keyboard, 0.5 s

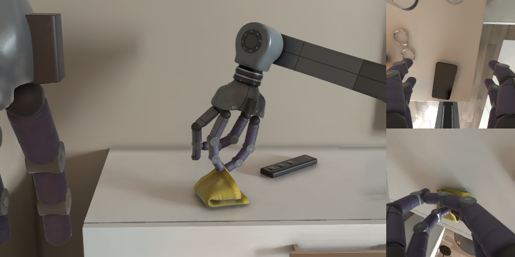R 66 370 973, -27 96 -7, 90 28 33, 0, tips 22 -50 176, 22 -36 149, -22 8 178, -22 -11 178. L -114 168 220, 0 100 0, -5 0 100, 151, tips 22 88 176, 22 -88 176, -22 -88 176, -22 88 176. Camera 444, 0 29 96, 100 -1 0

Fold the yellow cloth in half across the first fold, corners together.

R> d14 f17 w5 k2 j7
